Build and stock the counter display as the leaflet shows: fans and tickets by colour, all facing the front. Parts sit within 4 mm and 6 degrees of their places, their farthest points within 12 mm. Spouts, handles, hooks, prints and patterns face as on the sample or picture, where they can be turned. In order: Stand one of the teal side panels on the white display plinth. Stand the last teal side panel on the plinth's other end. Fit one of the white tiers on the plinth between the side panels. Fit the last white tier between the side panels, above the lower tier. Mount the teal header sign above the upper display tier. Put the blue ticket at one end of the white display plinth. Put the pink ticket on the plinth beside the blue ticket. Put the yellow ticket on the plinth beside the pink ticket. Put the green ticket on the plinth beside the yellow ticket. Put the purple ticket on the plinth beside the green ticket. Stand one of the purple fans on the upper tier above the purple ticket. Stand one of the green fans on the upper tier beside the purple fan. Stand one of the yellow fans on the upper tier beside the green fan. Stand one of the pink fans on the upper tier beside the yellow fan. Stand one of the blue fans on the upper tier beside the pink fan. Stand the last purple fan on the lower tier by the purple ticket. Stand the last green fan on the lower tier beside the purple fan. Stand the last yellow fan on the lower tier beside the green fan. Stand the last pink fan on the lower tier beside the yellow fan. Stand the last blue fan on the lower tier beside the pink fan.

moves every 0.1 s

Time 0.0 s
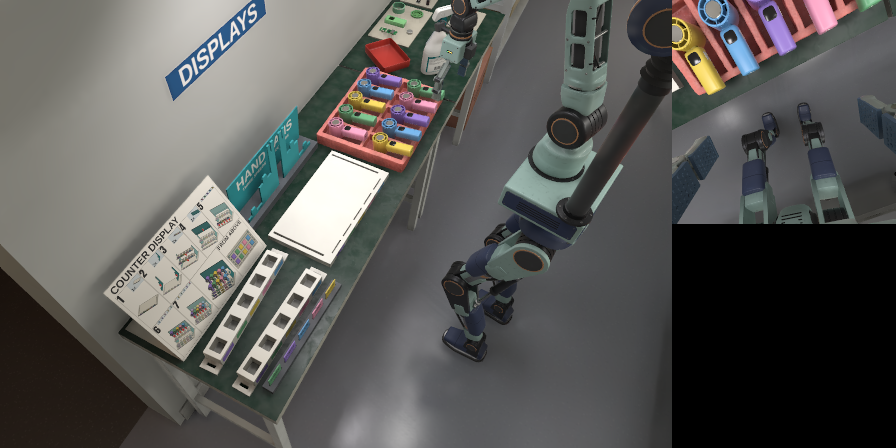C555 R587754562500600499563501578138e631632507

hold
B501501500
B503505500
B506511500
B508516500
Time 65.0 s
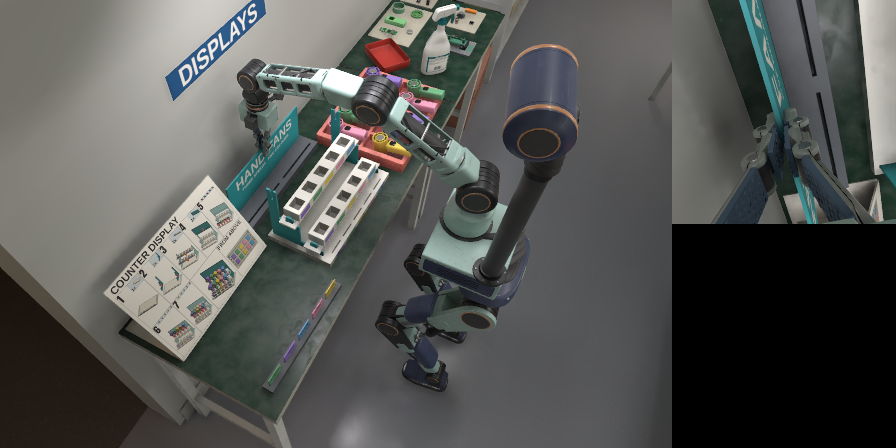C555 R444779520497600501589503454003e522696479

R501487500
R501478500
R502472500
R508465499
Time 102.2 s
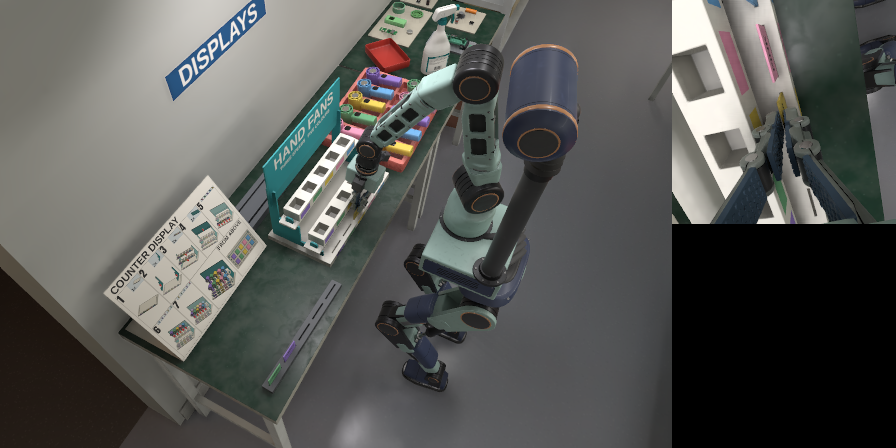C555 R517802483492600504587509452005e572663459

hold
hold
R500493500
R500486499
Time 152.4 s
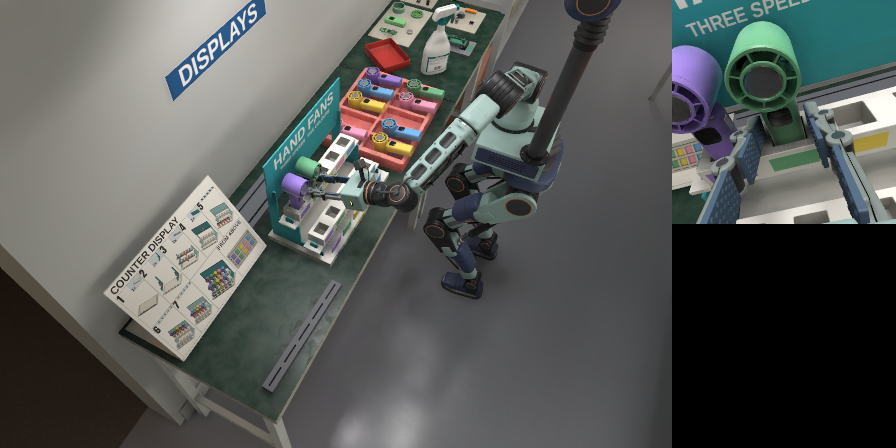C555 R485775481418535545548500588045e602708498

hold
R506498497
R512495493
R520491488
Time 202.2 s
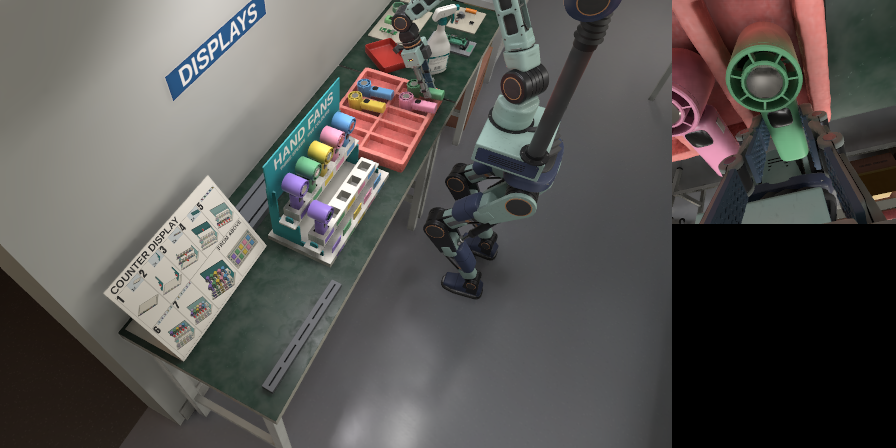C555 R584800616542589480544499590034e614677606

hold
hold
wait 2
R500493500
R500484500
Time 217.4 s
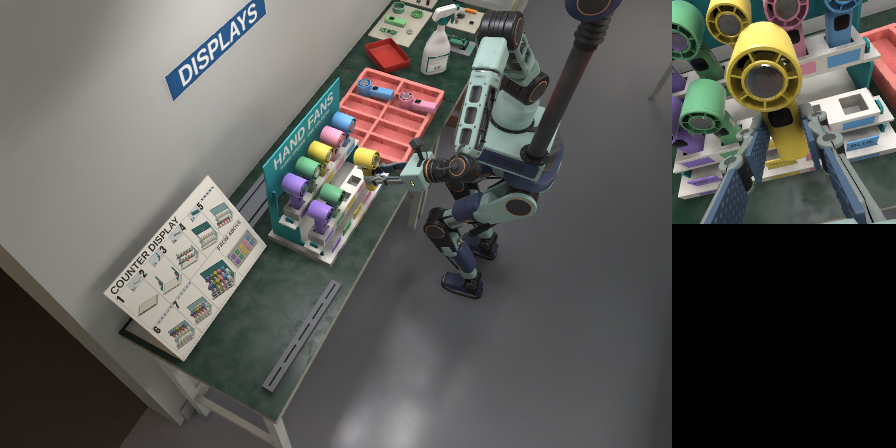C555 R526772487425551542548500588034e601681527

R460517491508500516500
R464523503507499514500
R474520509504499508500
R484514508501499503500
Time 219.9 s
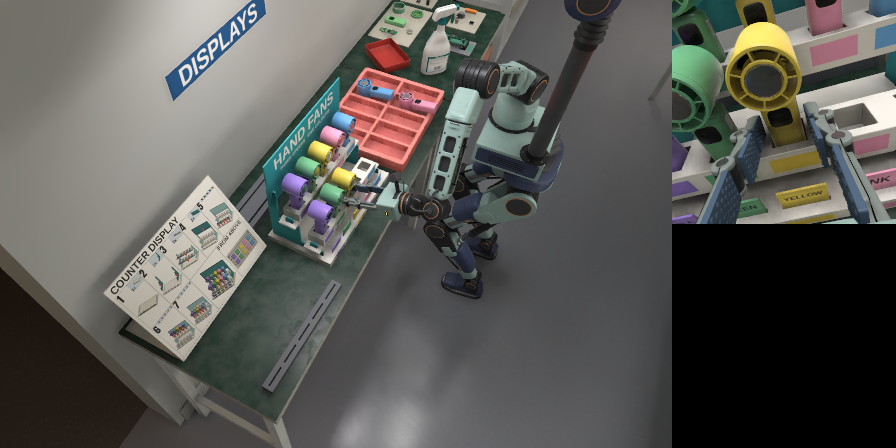C555 R510792488417533546548499588045e589705510

hold
hold
hold
hold
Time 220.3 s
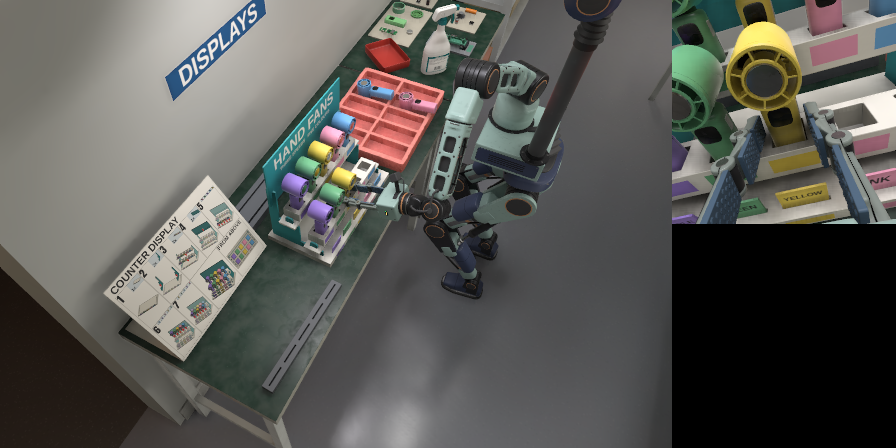C555 R510792488417533546548499588045e589705510

hold
hold
hold
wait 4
R506498497
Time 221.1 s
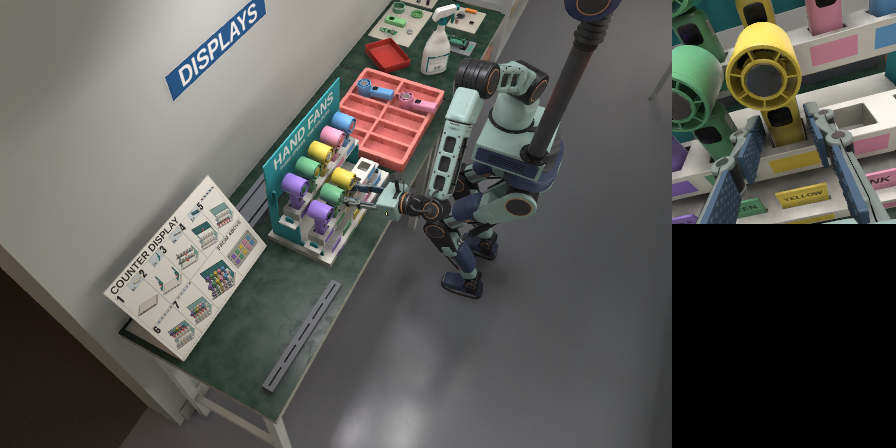C555 R510792488417533546548499588045e589705510

R512496494
R519493489
R525490487500500499500e508493498
R532488492498500497500
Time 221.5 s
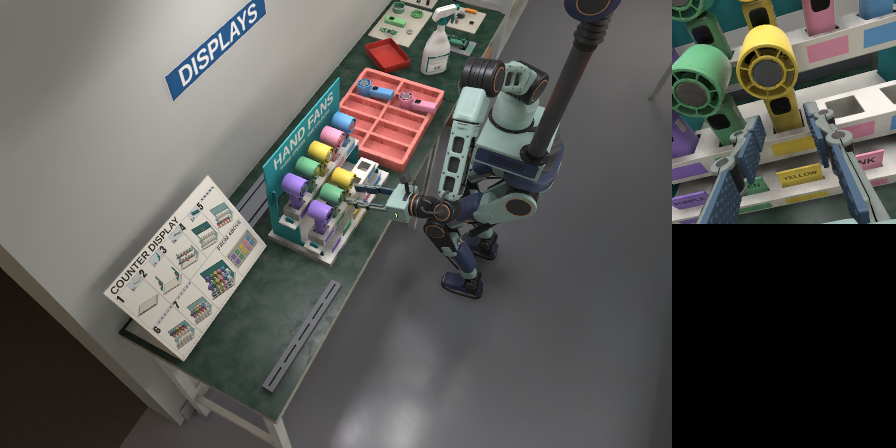C555 R518789483417533545548499588045e593702509

R535488503496500493500
R534490517494500489500
R531493531493500485503
R525497540492501483500
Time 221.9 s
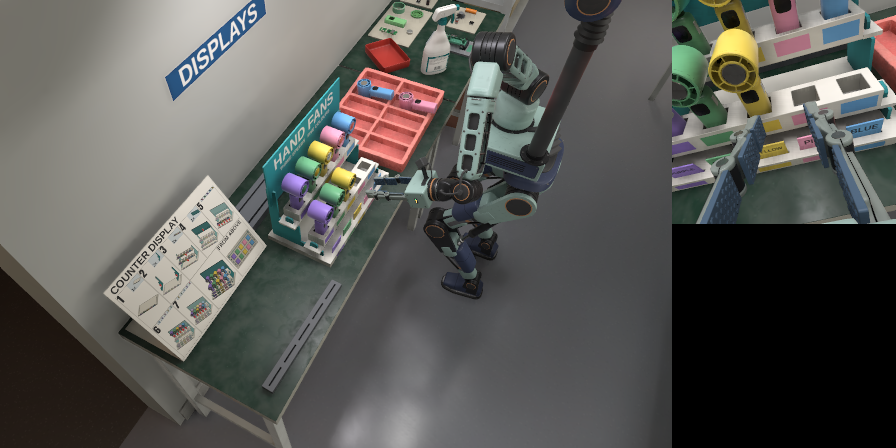C555 R532785490423549541547499588046e598687520

R521499544491501483500
R517501545491500483500
R515501546492500483500
R515502547492501483500
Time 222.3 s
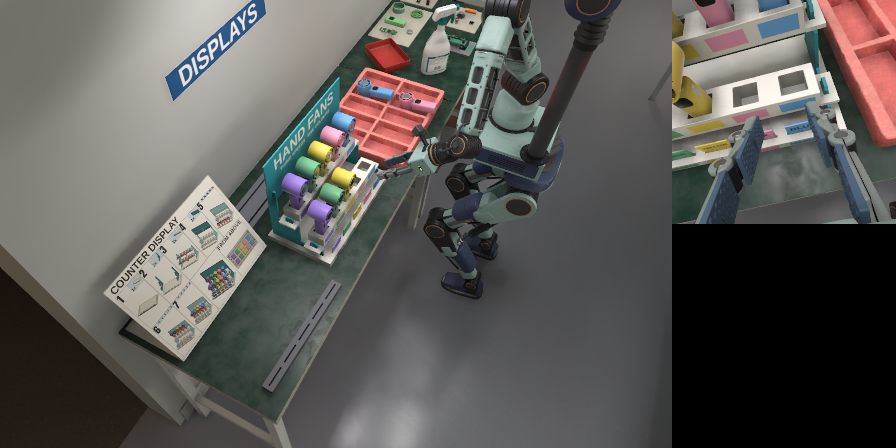C555 R540785507436568534546499589048e607672542

R514502547492501482500
R513501547492500482500
R513501547492500483500
R513501547492500484500
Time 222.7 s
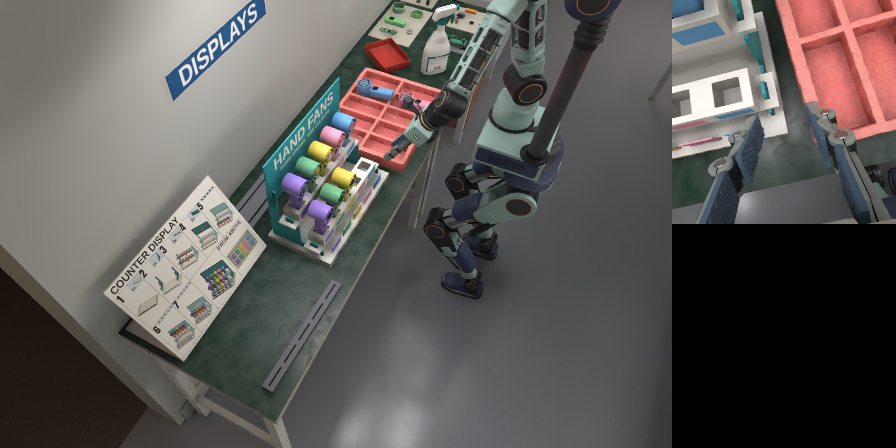C555 R547786530458588523546498589048e622664557

R513501547492500484500
R513501547492500483500
R513501547492500483500
R514501547492499483500
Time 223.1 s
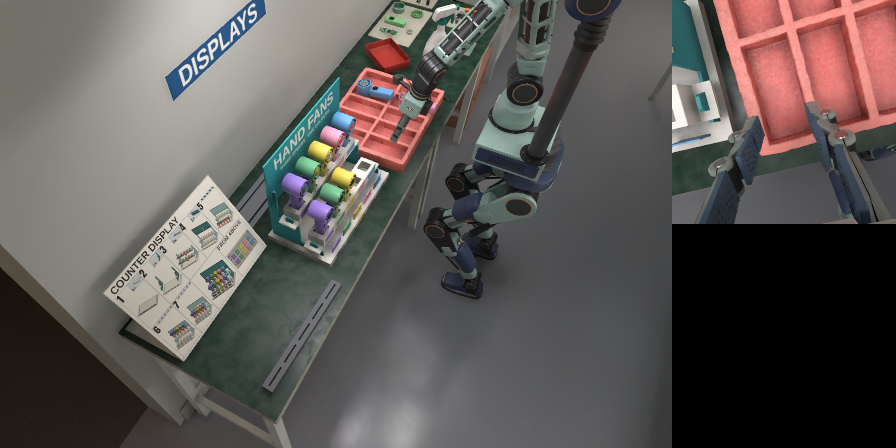C555 R552786550481598511546499589048e629662564

R515500546492499483500
R515500545492499483500
R515500547492499483500
R515500547492499483500
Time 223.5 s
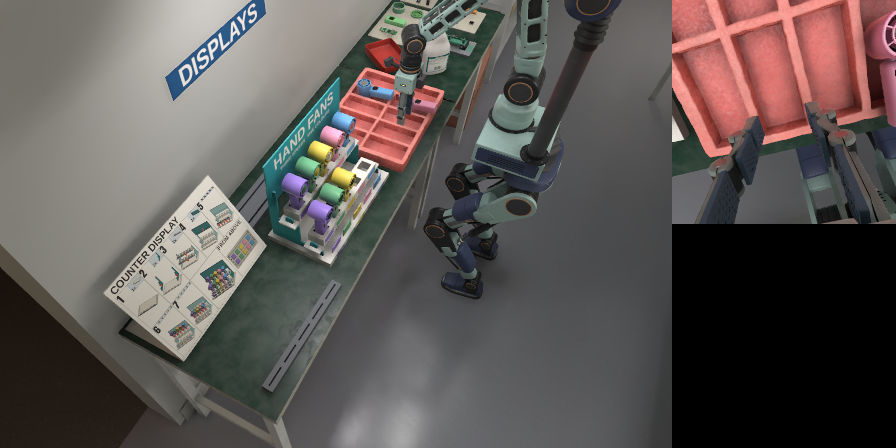C555 R558786570505600498545500589048e624663571

R516500546492500483500
R517501546492500483500
R517501546492500484500
R517503543493499485500e478517533
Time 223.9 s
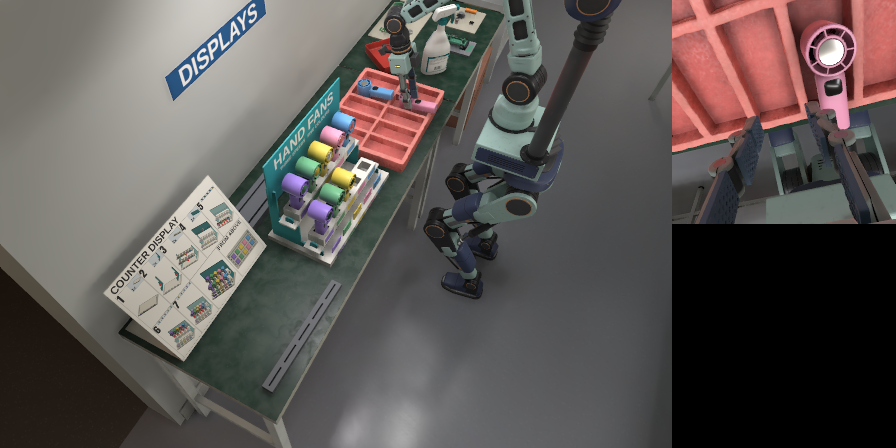C555 R565786590530594484545501589048e614668584

R516505538495499487500
R512507526498500492500
R508507513500500497500
R504505505
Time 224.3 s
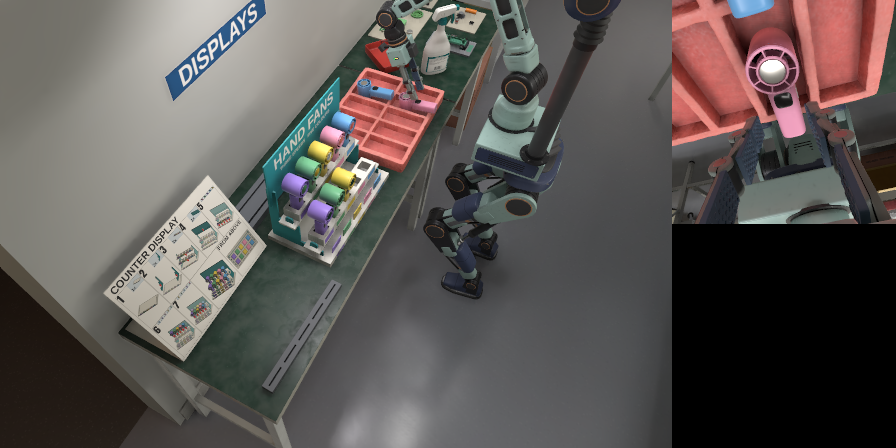C555 R570788601541589479544500590048e608674593

R501502501
R500500499500500500500
hold
R500501500
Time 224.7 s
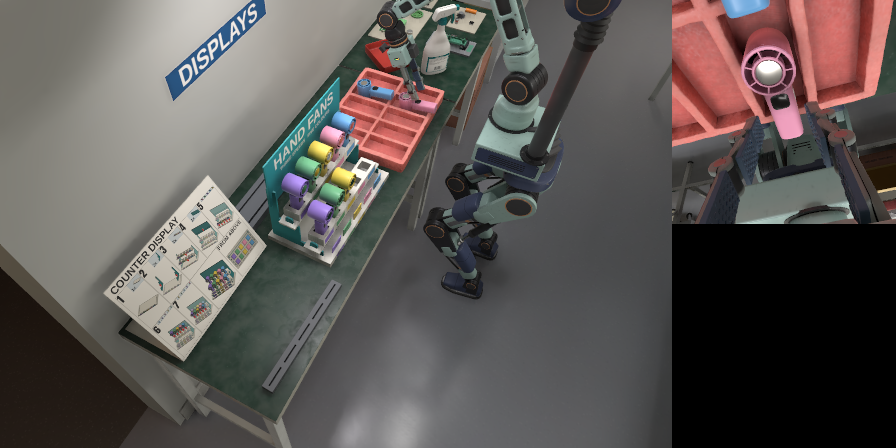C555 R571789602541589480544500590048e608674593

R502505499
R505510497
R509518495
R511524493
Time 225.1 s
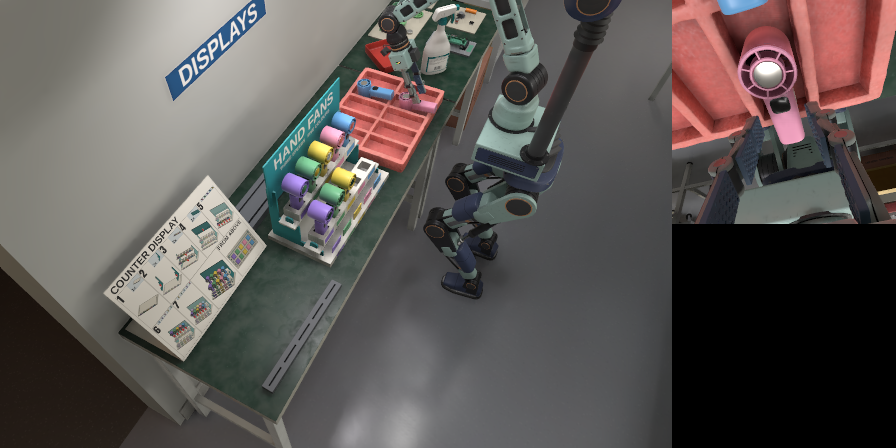C555 R572792601541589480544500590048e607674594

R510522494
R507514496
R503506498
hold
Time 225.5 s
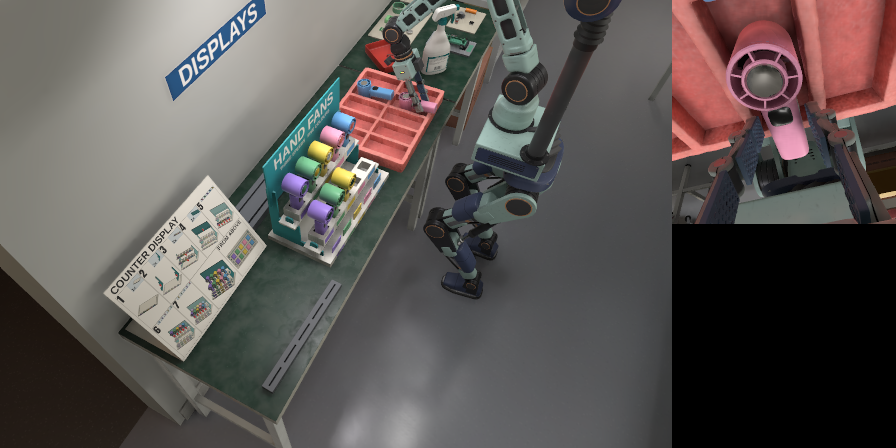C555 R576800599541589480544500590048e606675595

R500500500
R500500500500500500476
hold
hold
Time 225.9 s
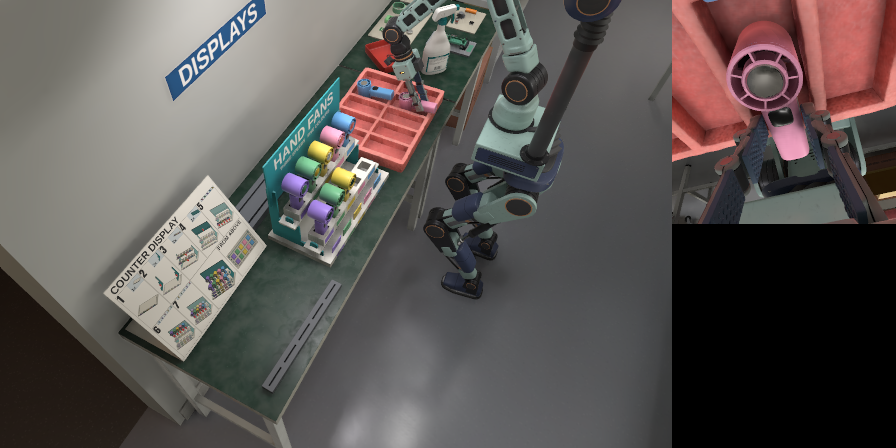C555 R576800599541589480544500590035e606675595

hold
hold
hold
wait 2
R500493500
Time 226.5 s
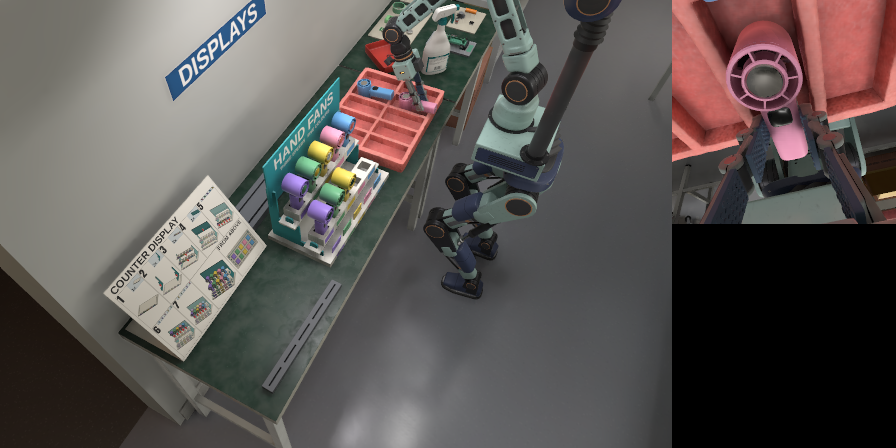C555 R576800599541589480544500590034e606675595

R500486500
R499478498500500501500
R497474495501500502500
R491479484503500506500
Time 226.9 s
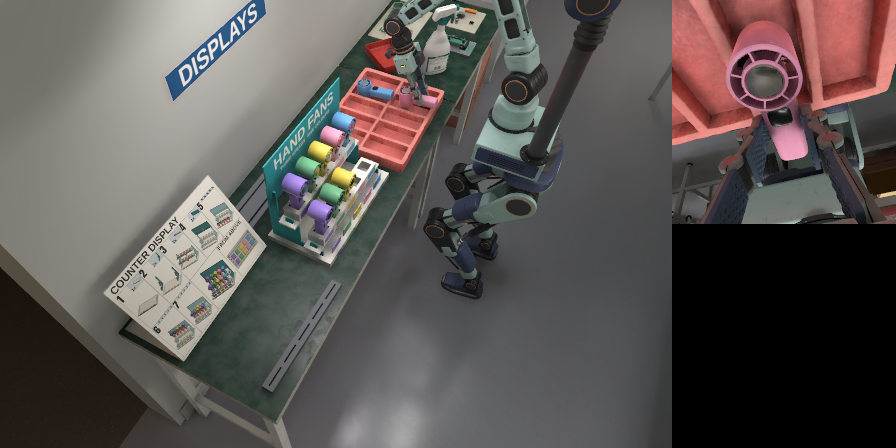C555 R575791598540590480544500590034e611672591

R485487471505500510500
R481493464507500513500
R479494462508500516500
R479495461508500518500
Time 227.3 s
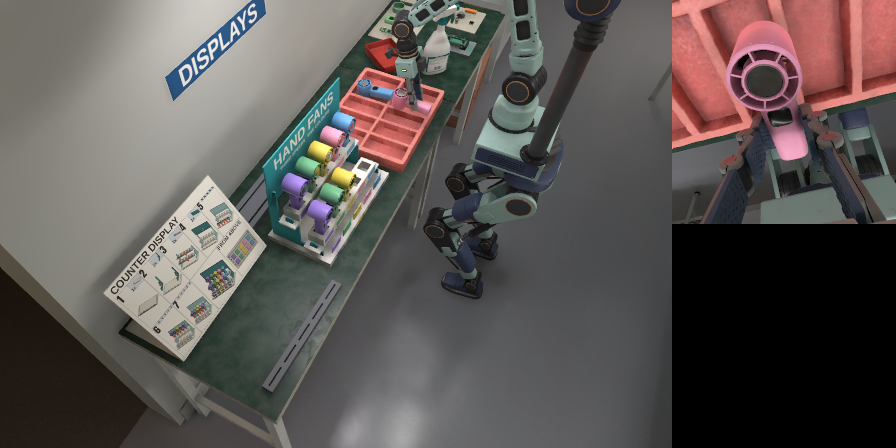C555 R568788584522597490544499590034e620665579

R480496462508500518500
R480496463508501517500
R479496462508501517500
R479496461508500517500
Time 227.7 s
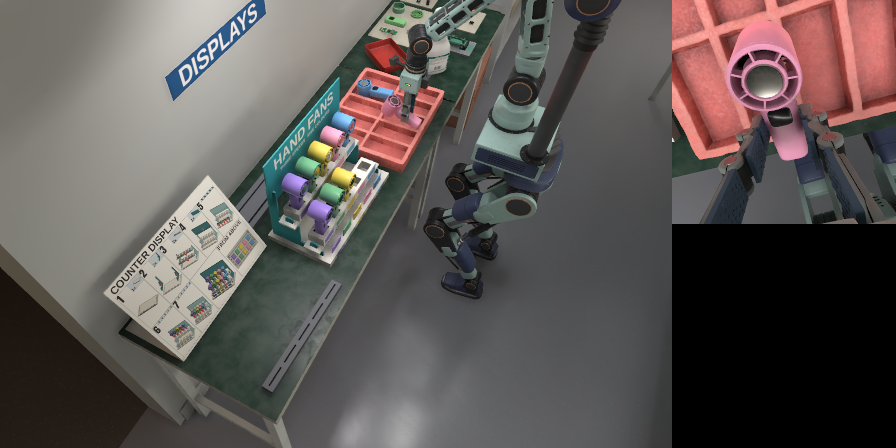C555 R560786570499600502545499589034e630662568

R480495462508500517500
R480494462508500517500
R481494461508500517500
R481494462508501517500
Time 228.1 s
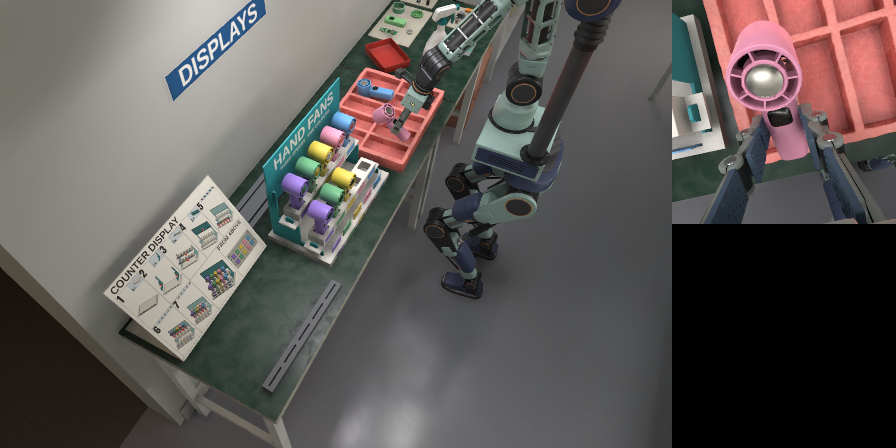C555 R551784551471594516545498589034e633661563

R481494462508501517500
R480493461508500517500
R480492462508500517500
R479492463507501518500
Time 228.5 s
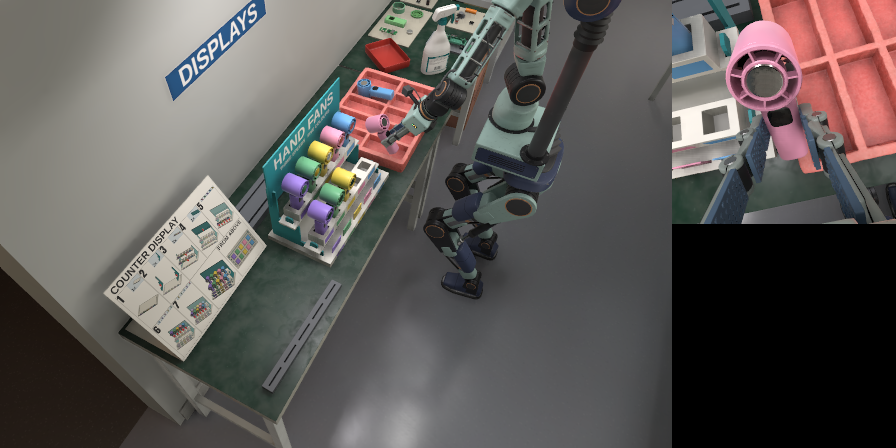C555 R543782535449581528546498589034e623663559

R480492463507501518500
R479492461508500518500
R479493462509500517500e459523470
R479494464508500517500e461528465
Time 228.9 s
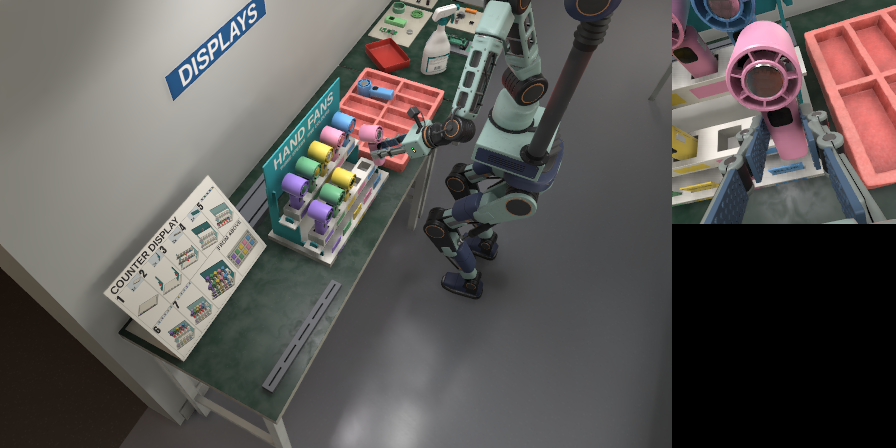C555 R534778518431562538547499588034e606671547

R479496465508500518500
R477501468508500517500
R477506474507500514500
R480509485505499509500
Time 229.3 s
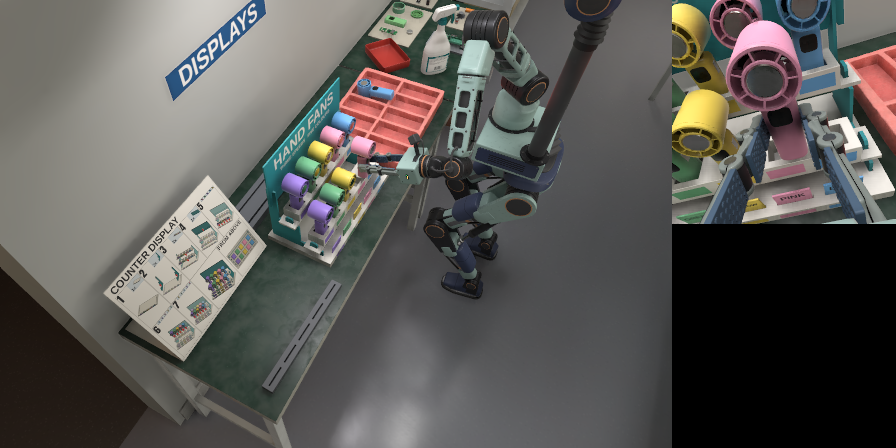C555 R524779504419539544548500588034e593686530

R486509496502499504500
R493506502
R498503501500500500500
hold
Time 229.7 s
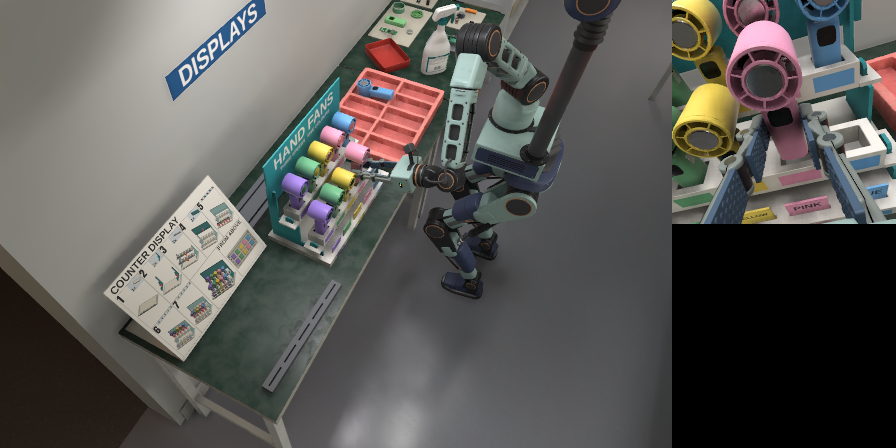C555 R520782503417535544547500588034e590690527

hold
R498502501
R495506501
R496510501
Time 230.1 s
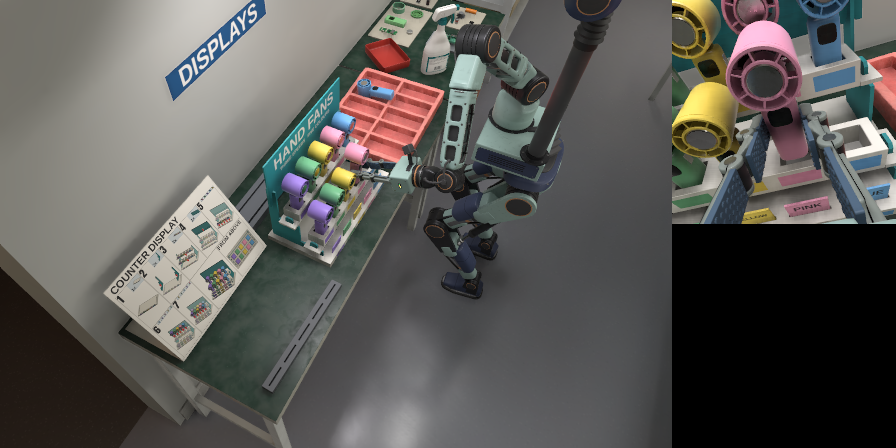C555 R519782503418535544547500588034e589691527

R498512501
R500515500500499500500
R500517499
R501516500
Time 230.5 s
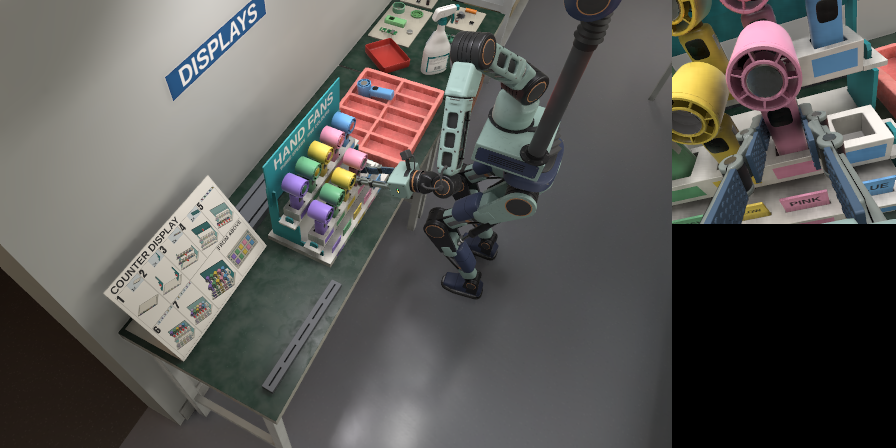C555 R518789503417535544547500588034e586695524

R500511500
hold
R500501500
hold
hold
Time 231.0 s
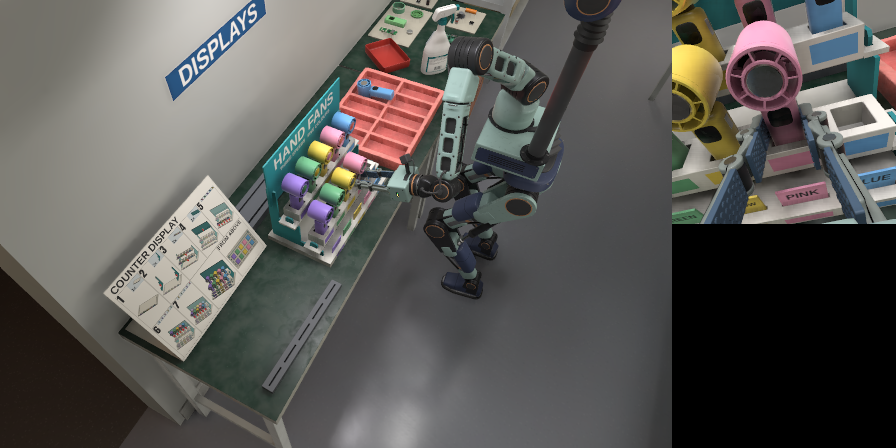C555 R518792503417535544547500588034e585697523

R500500500500500500511
hold
hold
hold
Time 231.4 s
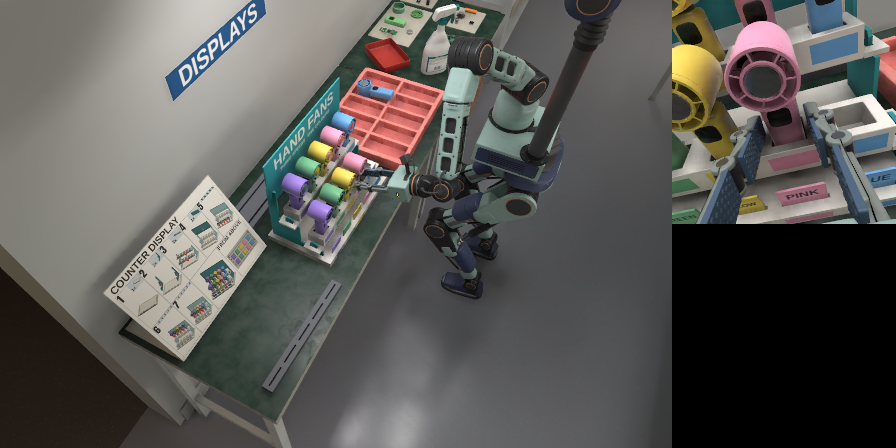C555 R518792503417535544547500588045e585697523

hold
hold
hold
hold
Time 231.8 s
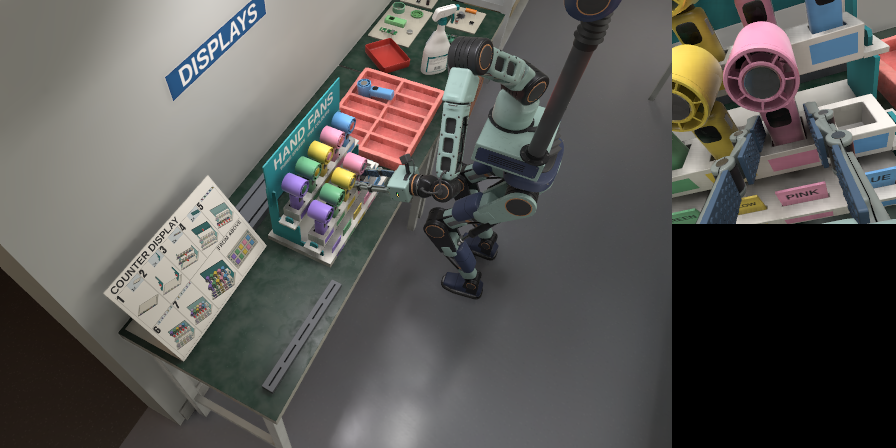C555 R518792503417535544547500588045e585697523

hold
hold
R506498497
R513495493
R520491489
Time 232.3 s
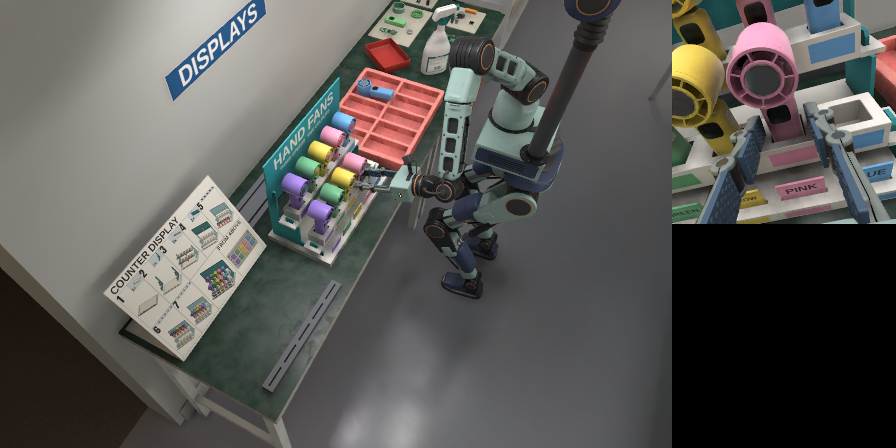C555 R520792502417535544547500588045e587696522

R526490488499501499500
R530490498498501496500
R531490512496500492500
R525493530494499487500e515464540
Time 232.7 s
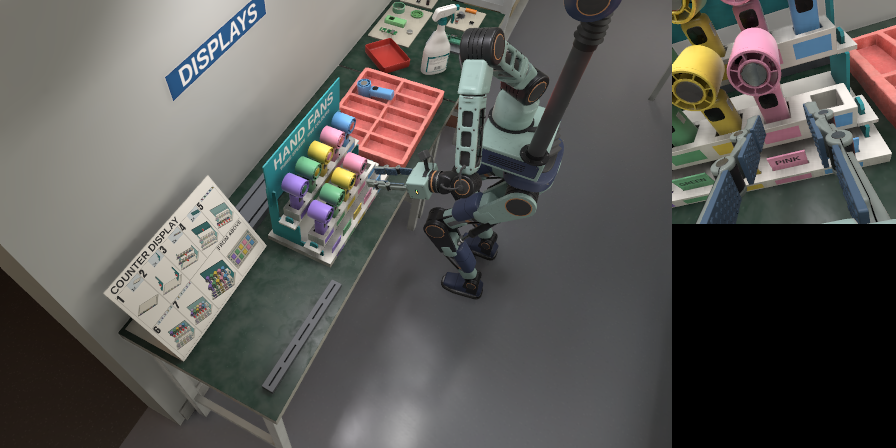C555 R533787501419541543547500588045e593689525

R517497542492500484500
R509499549491500482500
R505500549491500482500
R501500551492501482500
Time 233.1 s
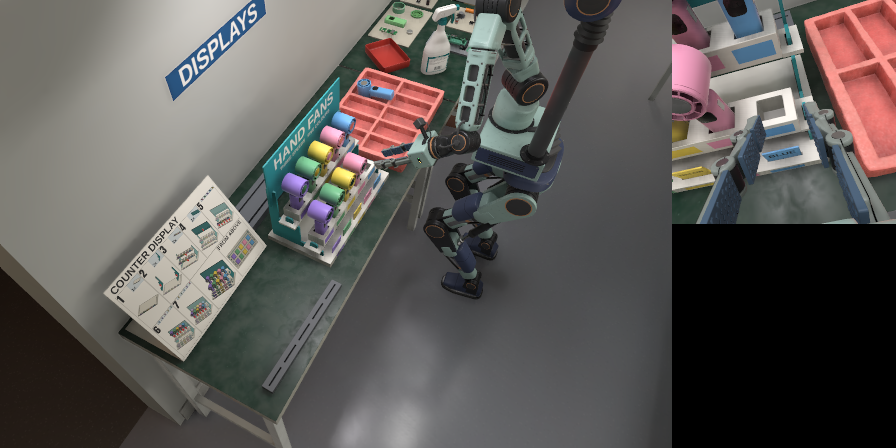C555 R539786521432565535546500589045e603672548

R499500551492500482500
R498501550491500482500
R497501549491500483500
R495500548492500483500
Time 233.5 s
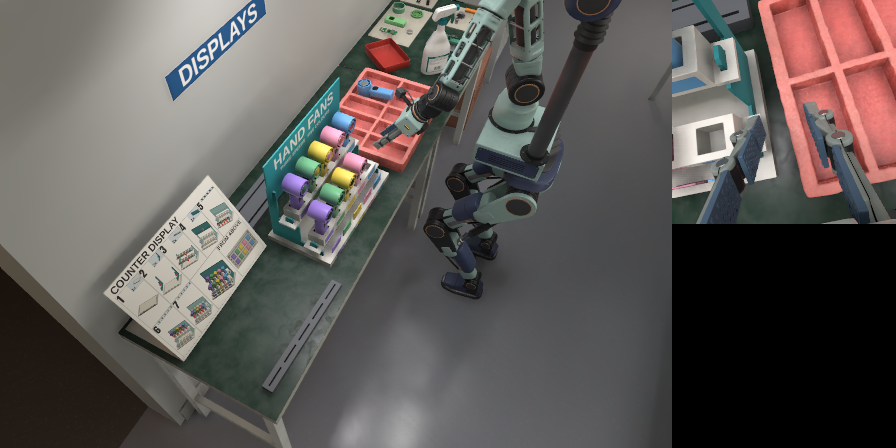C555 R538787542452584525546499589045e619664563

R495499549492500482500
R496500549492499483500
R496501549491499483500
R496500550491499482500e482511539
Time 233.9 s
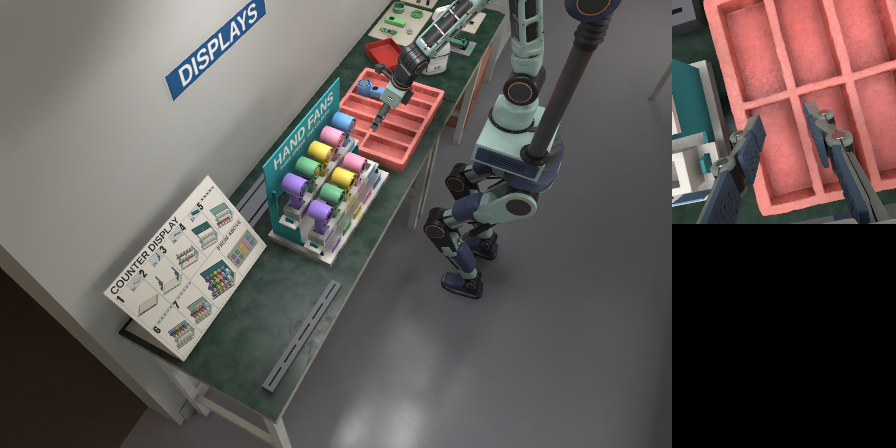C555 R536786563475596513546500589045e619665574

R496500550492499482500e478515543
R497500550492500483500e476519543
R497500550492500483500
R497500550492500483500
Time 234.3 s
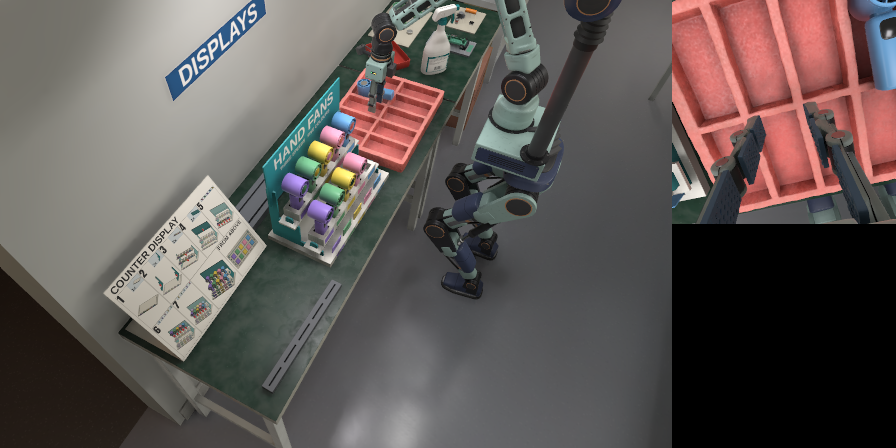C555 R534785585501600500545500589045e609673592

R498501549492500483500
R499501549492500482500
R499502550492500482500
R500504547493499484500
